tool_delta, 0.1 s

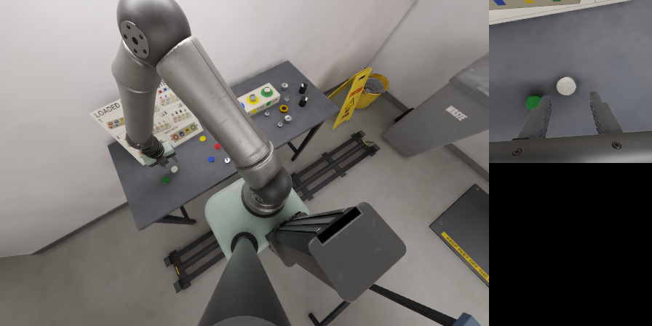R -336 683 271, 0 100 0, 85 0 53, 47. Base. Camera 754, 0 93 37, 100 0 0

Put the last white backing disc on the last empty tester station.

R498494505500500500500
